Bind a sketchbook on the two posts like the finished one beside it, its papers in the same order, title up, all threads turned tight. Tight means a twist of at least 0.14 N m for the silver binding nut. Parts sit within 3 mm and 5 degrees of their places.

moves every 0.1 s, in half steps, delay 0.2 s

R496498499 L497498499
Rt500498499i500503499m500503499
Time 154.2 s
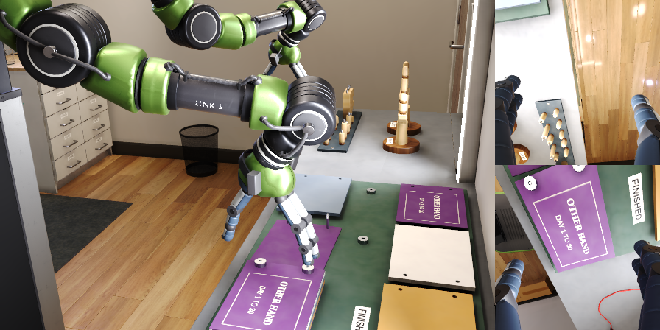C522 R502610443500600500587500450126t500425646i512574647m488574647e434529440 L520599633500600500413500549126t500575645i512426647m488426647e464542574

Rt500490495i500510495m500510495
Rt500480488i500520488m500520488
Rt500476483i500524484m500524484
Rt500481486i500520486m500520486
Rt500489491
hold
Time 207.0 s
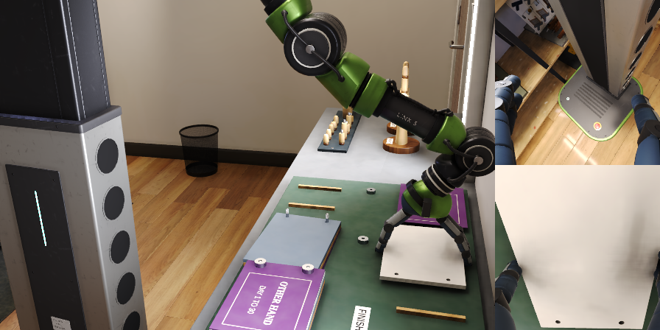C522 R576644488494600502596506471126t500426644i512590636m488590636e527543503 L392647552543570443410535475126t500575645i512426647m488426647e356552524

R500498500
R500496500
R500492500
R497488499
R497480499
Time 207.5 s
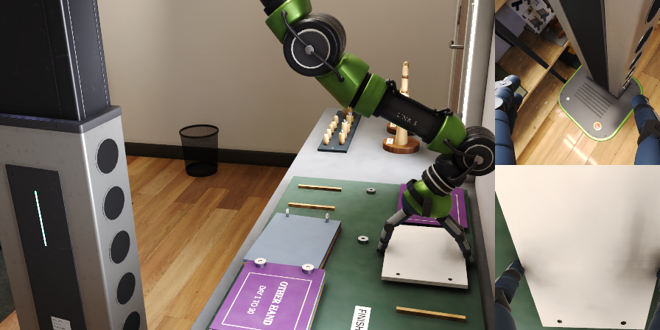C522 R576644488495600502596506471126t500429645i512592635m488592635e526543503 L392647552543570443410535475126t500575645i512426647m488426647e356552524

R497476499
R502474499499500496500
R508474498498500494500
R506480498
hold
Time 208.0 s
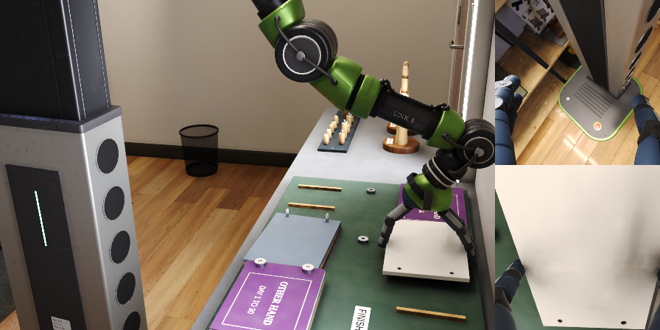C522 R577640488496600501596504471126t500429645i512593635m488593635e523546504 L392647552543570443410535475126t500575645i512426647m488426647e356552524

R500494500
hold
hold
R508488498498508492500
R515480495495520485500
R505480496497540484500
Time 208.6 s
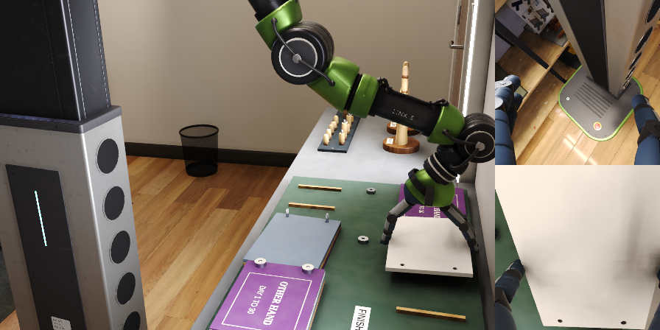C522 R578638488497600501596503471126t500429645i512593635m488593635e521547505 L392647552543570443410535475126t500575645i512426647m488426647e356552524

R486486502501558489500
R469492508505570494500
R459492511506574498500
R452488513508574504500
R446486515509574510500
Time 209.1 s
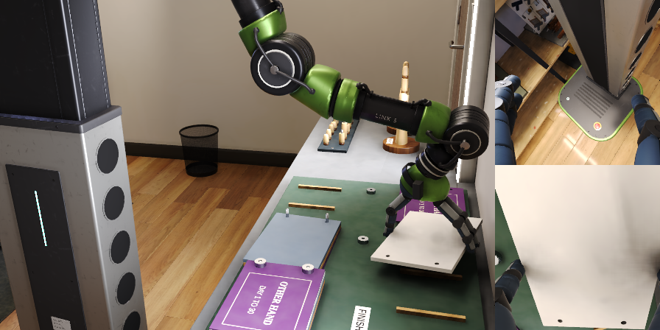C522 R577636488505600499579495439126t500429645i512593635m488593635e512552505 L392647552543570443410535475126t500575645i512426647m488426647e356552524

R447484517510572512500
R452486515508572512500
R468488510505572509500
R483490505502574506500
R494492502499574504500
